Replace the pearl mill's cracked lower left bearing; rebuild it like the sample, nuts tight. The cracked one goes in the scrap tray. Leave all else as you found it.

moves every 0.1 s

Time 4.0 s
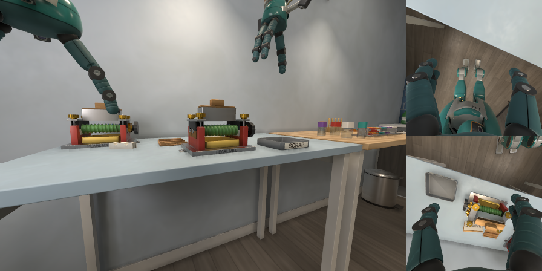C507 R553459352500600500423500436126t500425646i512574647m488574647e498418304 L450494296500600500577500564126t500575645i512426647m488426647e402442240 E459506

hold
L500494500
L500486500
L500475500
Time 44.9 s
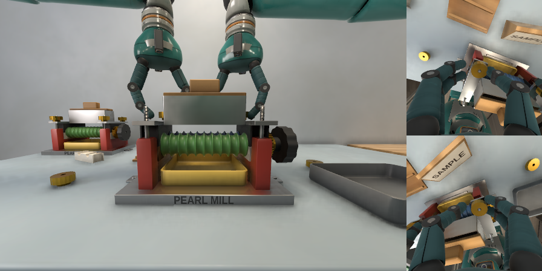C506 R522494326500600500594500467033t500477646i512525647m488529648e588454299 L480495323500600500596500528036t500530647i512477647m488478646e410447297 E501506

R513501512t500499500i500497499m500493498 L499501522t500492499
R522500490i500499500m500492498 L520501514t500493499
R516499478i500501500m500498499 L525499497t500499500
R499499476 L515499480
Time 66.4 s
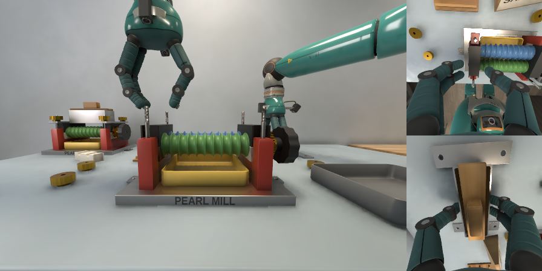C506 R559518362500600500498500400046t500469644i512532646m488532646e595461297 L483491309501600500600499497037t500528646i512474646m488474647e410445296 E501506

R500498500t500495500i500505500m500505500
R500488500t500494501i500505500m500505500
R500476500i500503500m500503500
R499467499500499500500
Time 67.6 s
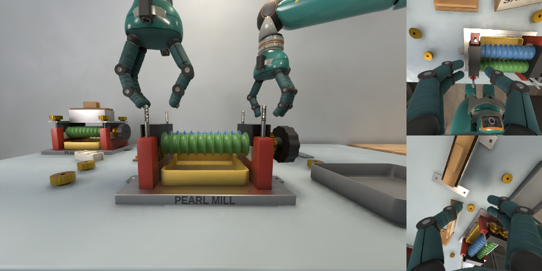C506 R545492341500600501557500418042t500472645i512530646m488530646e599447292 L483491309501600500600499497037t500528646i512474646m488474647e410445296 E501506

R472491459500465500500t500507499i500494499m500494499e500494498
R472491459499464500500t500495502i500501501m500501501
R471492459499464500500t500498501i500498501m500498501
R472492459500465501500i500500501
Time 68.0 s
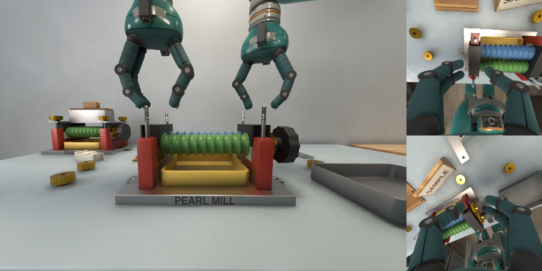C506 R533489324501600501591499459038t500473645i512528646m488528646e598445292 L483491309501600500600499497037t500528646i512474646m488474647e410445296 E501506

R473493461500466501500t500501500i500501500m500501500
R481500472499476500500t500501500i500499500m500499500
R489507485499486500500
R495508493499493501500
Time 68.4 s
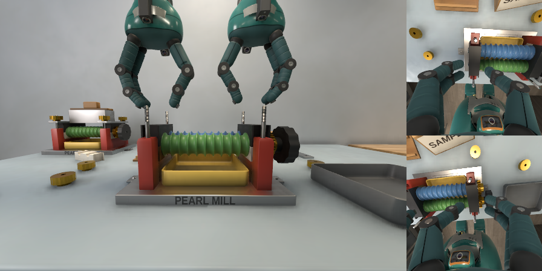C506 R524488311501600501600499495037t500473645i512527647m488527647e595445293 L483491309501600500600499497037t500528646i512474646m488474647e410445296 E501506

R498504496500497501500
R499502498
hold
hold
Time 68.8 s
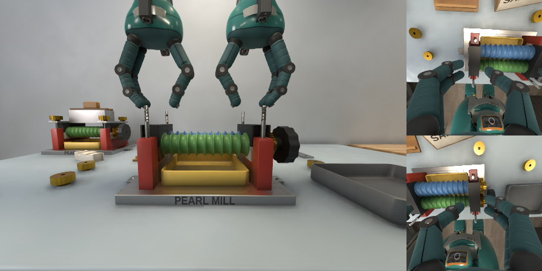C506 R523490310500600501600500498036t500473645i512526647m488526647e595446293 L483491309501600500600499497037t500528646i512474646m488474647e410445296 E501506

hold
hold
R500510500 L500510500500500501500
R500519499499499499500 L501521501
R501523500 L501525501
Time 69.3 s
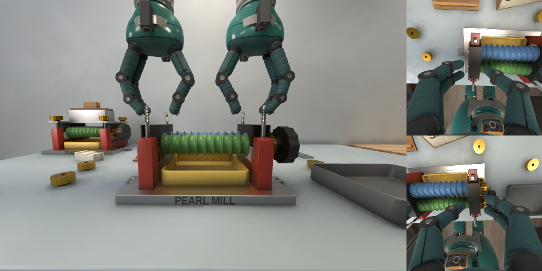C506 R523494310500600501600500498036t500473645i512526647m488526647e595448294 L483495309500600500600500497037t500528646i512474646m488474647e410447297 E501506

R500520500500500500500 L500521501t500497500i500503501m500503500
R500514499t500506499i500495499m500495499 L500514500t500493498i500504499m500506498e499502500
R500507500t500502500i500497500m500497500e503500499 L500508500t500497500i500502500m500502500
Rt500509497i500493498m500493498 Lt500492498i500506499m500506499
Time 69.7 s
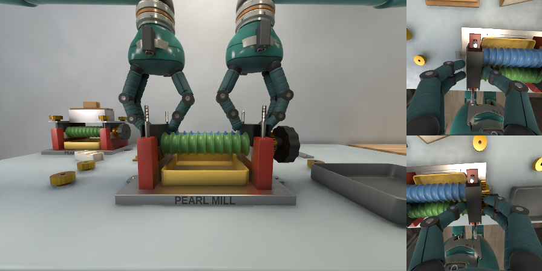C506 R523500310500600501600500498030t500476645i512524646m488524646e596451295 L483502309500600500600500497029t500523645i512477646m488478646e410449297 E501506

R500500500t500499500i500500501m500500501 Lt500501501i500500501m500499501
L500501500t500502501
R500500500i500498501m500498501 Lt500503501i500503500m500499500
Rt500498501i500496500m500495500 Lt500501500i500505500
